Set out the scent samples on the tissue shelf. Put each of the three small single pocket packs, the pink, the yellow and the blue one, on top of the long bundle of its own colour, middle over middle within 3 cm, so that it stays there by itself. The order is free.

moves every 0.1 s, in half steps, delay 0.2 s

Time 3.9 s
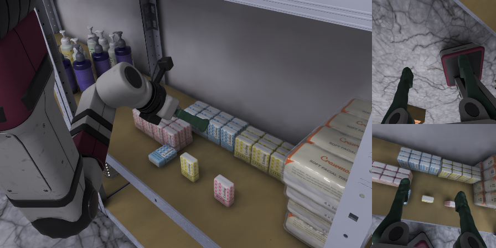C537 R497612401551571549569500428100e457586316 L356623382500600500600500499100e367584325

R500540500e498540499 L500540500e500540500
R500540500e498540499 L500540500e500540500
R500538500e498540499 L500538500e500540500
R500538500e500540500 L500538500e500540500
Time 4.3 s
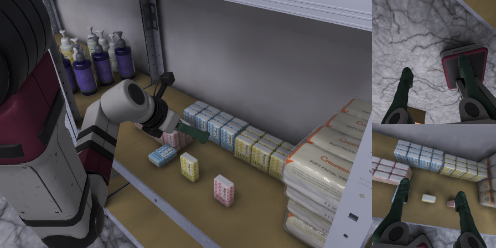C537 R497621401551571549569500428100e457595316 L356632382500600500600500499100e367593325

R500538500e500540500 L500538500e500540500
R500536500e500540500 L500534500e502540501
R500526500e499540502 L500526500e501538503
R500512500e499524502 L500514500e501522503
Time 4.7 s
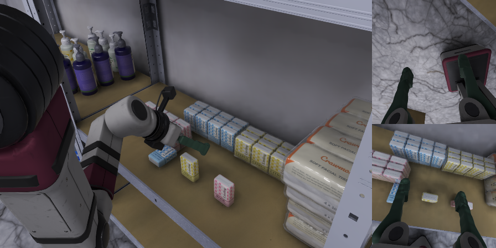C537 R497630401551571549569500428100e457604316 L356640382500600500600500499100e367602325

hold
hold
hold
hold
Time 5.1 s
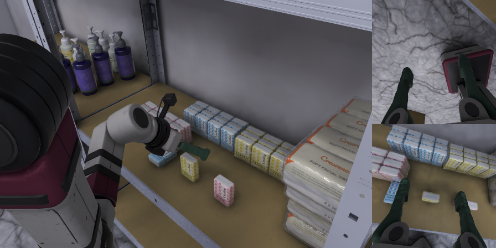C537 R497632401551571549570500428100e457607316 L356643382500600500600500499100e367605325

R501528498500500500480
R501554498
R501562498
R498560499502498501500
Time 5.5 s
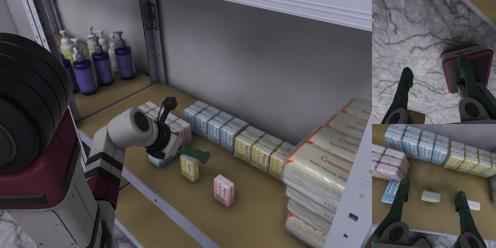C537 R497638401551571549569500428100e457607315 L356643382500600500600500499100e367605325

R498550499 L500500500
R500536500
R500518500
hold
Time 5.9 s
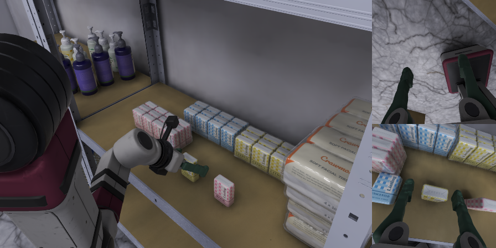C537 R497649400550571550570500428080e458607314 L356643382500600500600500499100e367605325

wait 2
R500500500500500500460
R500500500500500500460
R500500500500500500460
hold
R500500500500500500460
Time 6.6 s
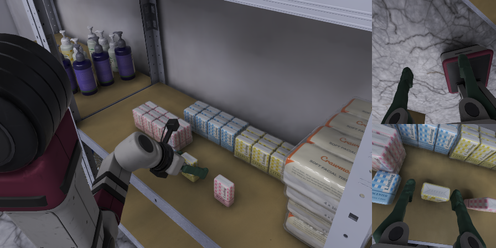C537 R497650400550571550570500429079e458607314 L356643382500600500600500499100e367605325

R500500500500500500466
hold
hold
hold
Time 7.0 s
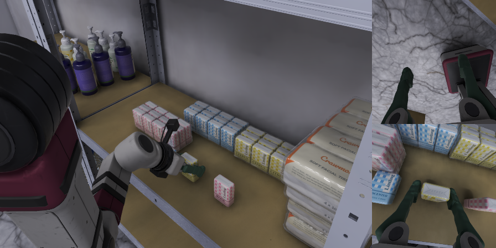C537 R497650400550571550570500429048e458607314 L356643382500600500600500499100e367605325

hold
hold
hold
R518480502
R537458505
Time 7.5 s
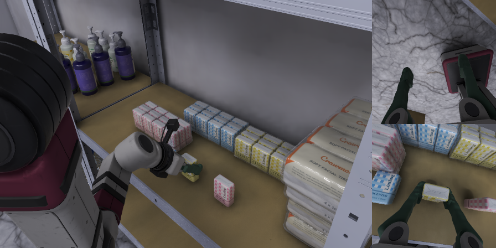C537 R497650400550571550570500429036e458607314 L356643382500600500600500499100e367605325

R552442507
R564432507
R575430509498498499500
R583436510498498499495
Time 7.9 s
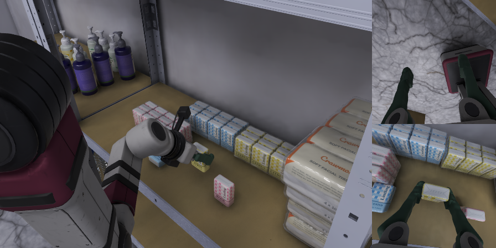C537 R508638402550571550570501429040e468607315 L356643382500600500600500499100e367605325

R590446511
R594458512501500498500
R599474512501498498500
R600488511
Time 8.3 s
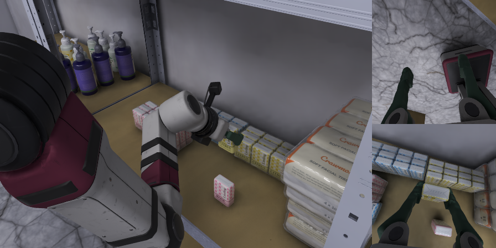C537 R528626404550571550571500429040e490601318 L356643382500600500600500499100e367605325

R592500511
R581508511
R564518507500498500500
R545526504
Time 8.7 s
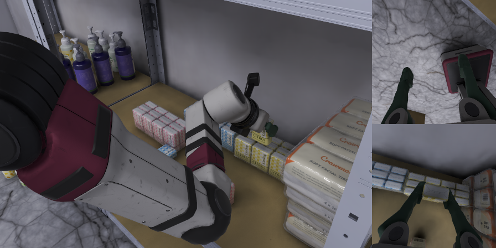C537 R549625406549571550571500430035e504592320 L356643382500600500600500499100e367605325

R525530502
R507528500
R500516500
hold
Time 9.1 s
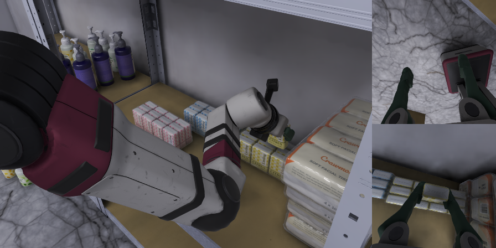C537 R555631407549571551572500431035e505590322 L356643382500600500600500499100e367605325

hold
hold
R500502500500500500540
R500502500500500500540
R498500499500500500540
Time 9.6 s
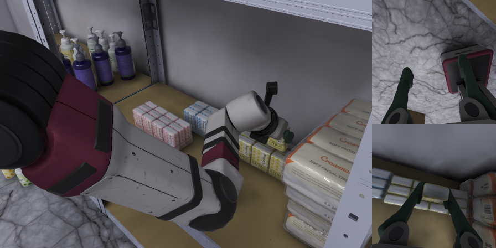C537 R555631407549571551572500431035e505591322 L356643382500600500600500499100e367605325

R498500499500500500540
R500500500500500500538
hold
hold
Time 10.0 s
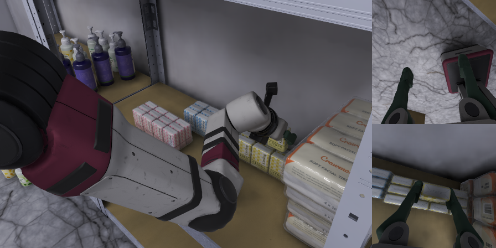C537 R555632407549571551572500431058e504591322 L356643382500600500600500499100e367605325

hold
hold
hold
hold
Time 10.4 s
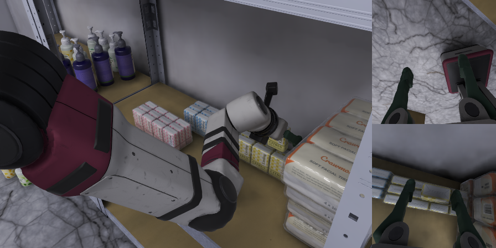C537 R555631407549571551572500431080e504591322 L356643382500600500600500499100e367605325

hold
R489482488
R474468474
R457468459
R442474449497502501500
R431488445495502504500
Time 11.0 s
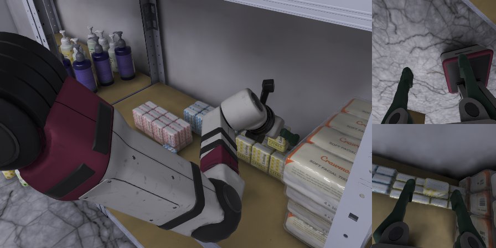C537 R550626402549571551572500431080e506591315 L356643382500600500600500499100e367605325

R426502444495502504500
R425514446495504504500
R429520448494504506500
R434524451
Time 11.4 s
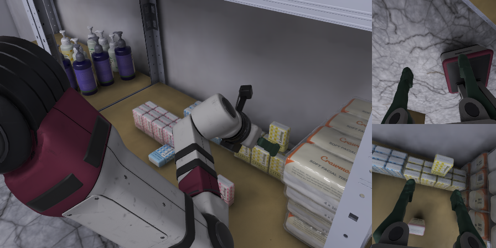C537 R534626390548573548571499429080e498597304 L356643382500600500600500499100e367605325

R442524457498502503500
R451524465498502503500
R462522474
R479512484497500501500
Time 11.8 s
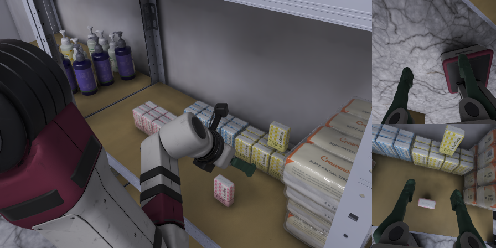C537 R520631380547576545570500428080e484603297 L356643382500600500600500499100e367605325

hold
R500502500499500502500
hold
hold
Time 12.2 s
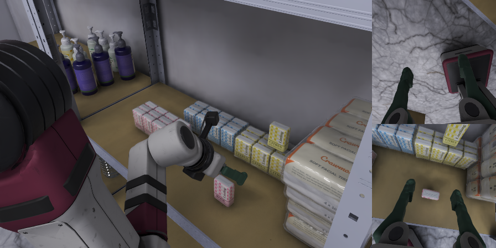C537 R518633378547576545570500428080e481604296 L356643382500600500600500499100e367605325

R500524500
R500552500
R500560500
R500558500
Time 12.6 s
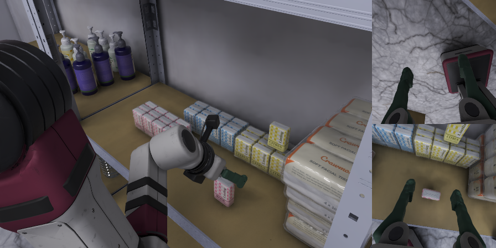C537 R518638379546577544569500428080e479605296 L356643382500600500600500499100e367605325

R500546500
R500532500
R498518499
hold
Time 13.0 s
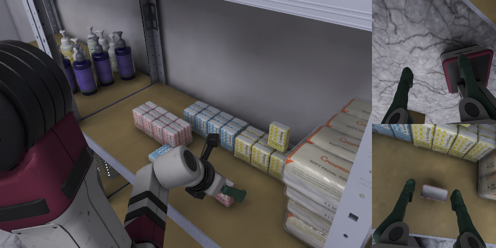C537 R518649379547577544569499428080e476606296 L356643382500600500600500499100e367605325

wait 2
R500500500500500500460
R500500500500500500460
R500500500500500500460
hold
